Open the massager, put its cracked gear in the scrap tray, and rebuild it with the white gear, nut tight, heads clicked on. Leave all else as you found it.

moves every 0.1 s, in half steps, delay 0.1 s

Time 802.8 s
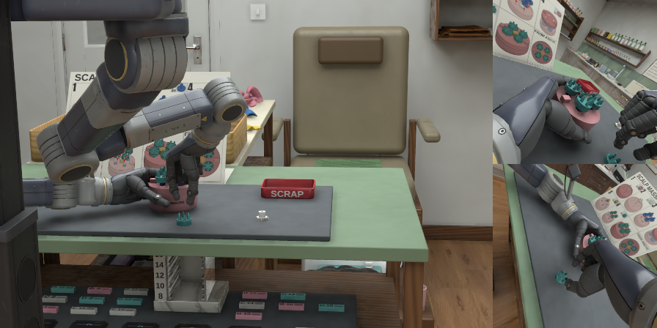C512 R467594649498600501434498575015t515526624i516567625m506544574r490540565l479539559e421563606 L460601676594526478473519406096t515510623i521390621m504395626r488397623l472399604e356588603

R461442572499486498500i499505501l500500501e495454533
R454466585499484498500e495462525
R456492576499484498500e499476517
R465508558502486499500e503488510
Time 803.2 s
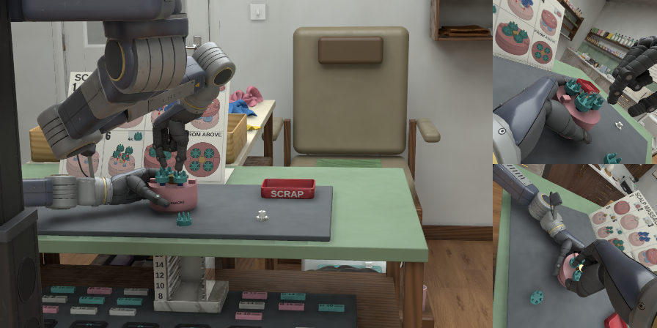C512 R459582664499600500426500567017t515525624i515569625m507544575r490540566l479539560e421554613 L460601676594526478473519406096t515510623i521390621m505395626r488397623l472399604e356588603

R481512535502490499500
R493506512
hold
Lt498485503i496506502
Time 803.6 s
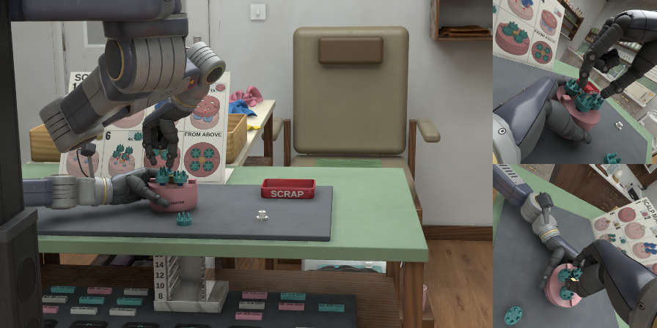C512 R454583673500600500421501562017t515525624i515569625m507544575r490540566l478539560e421552614 L460601676594526478473519406096t515510623i521390621m505395626r488397623l472399604e356588603

hold
R501508498
R501520498
R500526500
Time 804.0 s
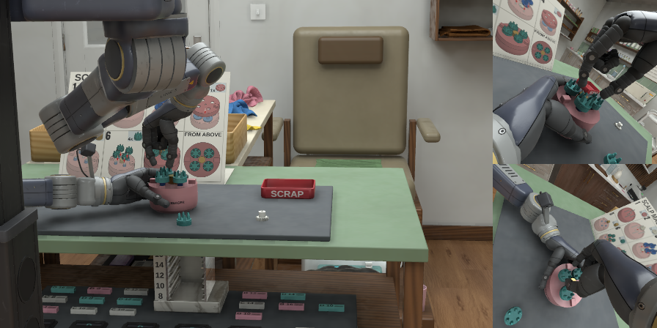C512 R454584673500600500421500562017t515525624i515569625m507544575r490540566l478539560e421553614 L460601676594526478473519406096t515510623i521390621m505395626r488397623l472399604e356588603

R500522500501500502500
R499514498
hold
hold
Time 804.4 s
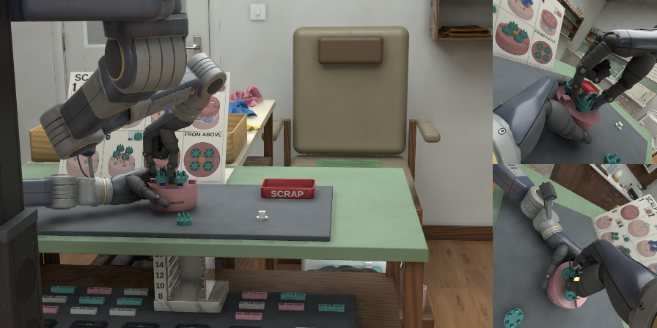C512 R454589673500600500421499562017t515525624i515569625m507544575r490540566l478539560e422555613 L460601676594526478473519406096t514510623i521390621m505395626r488397623l472399604e356588603

Rt500505500i500495500
hold
Ri500494500
Rt500504500i500494500 Lt500485503m500511501
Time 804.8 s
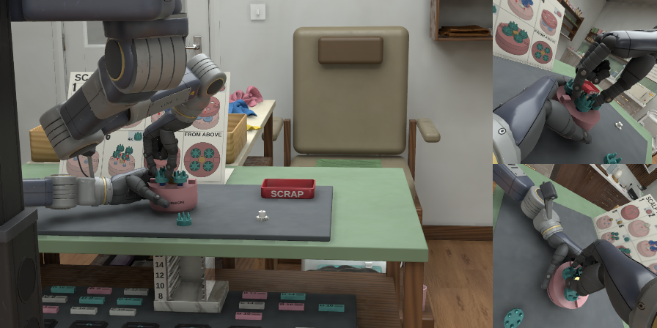C512 R454589673500600500421499562012t515528624i515565626m507544575r490540566l478539560e422555613 L460601676594526478473519406096t514510623i521390621m505395626r488397623l472399604e356588603

Rt500504500i501494500
Rt500500499i500498500
Rt501509498i502490497m500500498r500500499l500500499
Rt502518494i503482493m500500497r500500497l501500497
Rt502524492i504477490
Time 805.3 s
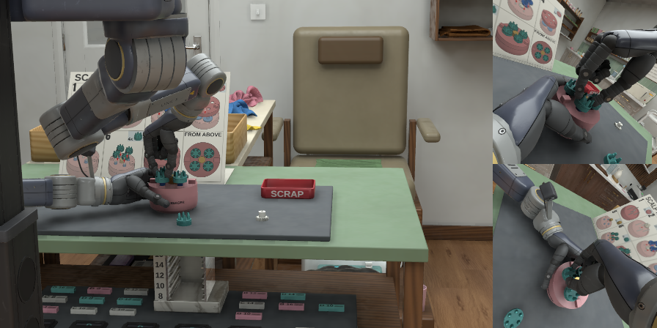C512 R454589673500600500421499562008t515529624i516561626m507544574r490540566l478539559e422555613 L460601676594526478473519406096t515510623i521390621m504395626r488397623l472399604e356588603

R501498498m500500497r500500497
Rt503524492i504478491m500500497r500500497l501501497
R501494498t503523492m500500497
R499492498m500500497r500500497
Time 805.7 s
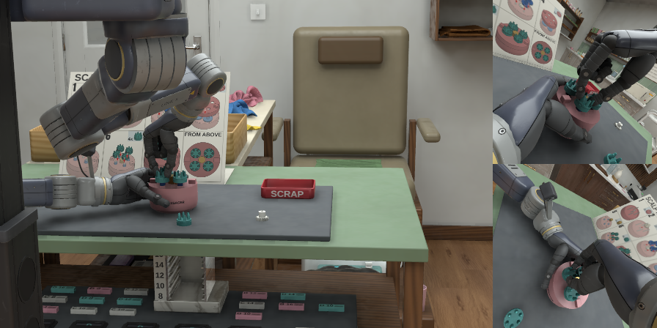C512 R454588673499600500421499562006t515531624i516560625m507544570r490540562l479539556e422555613 L460601676594526478473519406096t515510623i521390621m504395626r488397623l472399604e356588603

R499490498m500500497r500500497l500500498
R499488498
R499486498i504477490m500500497r500501497l500500498
R499482498 Lt496485503i496506502
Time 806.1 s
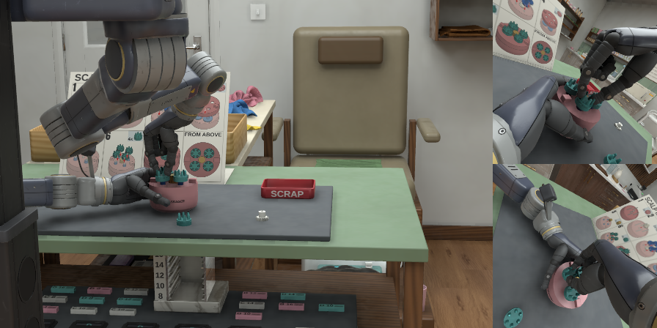C512 R454587673500600500421500562006t515532624i516560625m507544567r490540559l479540553e422555613 L460601676594525478473519406096t517510624i521389621m504395626r488398623l472399604e356588603

R499480496
R501484496m500500497r500501499l500501499
hold
R502498499
